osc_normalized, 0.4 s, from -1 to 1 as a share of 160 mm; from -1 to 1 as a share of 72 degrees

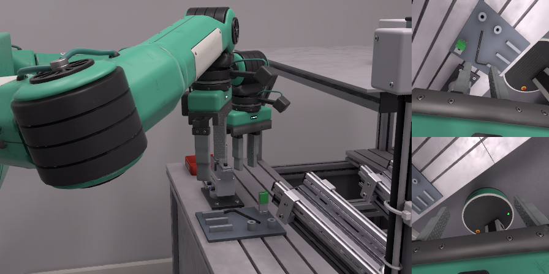R 489 -282 228, 1 0 -100, -46 -89 -1, 110. L 629 -32 138, -1 0 -100, -91 -41 0, 30. Base. Camera 288 -1053 473, 23 94 -25, 97 -24 -1

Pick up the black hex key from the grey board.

[-0.001, 0.004, 0.002, 0.000, 0.000, 0.000, -1.00, 0.019, -0.028, -0.165, 0.000, -0.002, -0.023, 0.46, 0.000, 0.000, 0.000]
